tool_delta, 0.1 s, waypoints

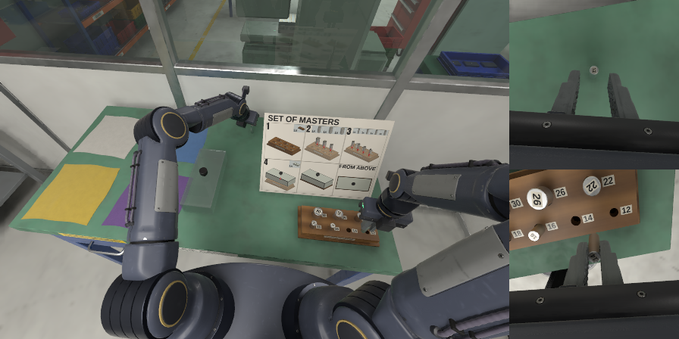R 337 611 233, 0 100 -1, 97 -1 -24, 13. L -21 643 723, 23 82 53, 92 0 -39, 32. Base. Head 5 54. Camera 1580, 0 81 59, 100 0 0

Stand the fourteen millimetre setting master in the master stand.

R512472531500500500487 L500500500 B500500500 E499500
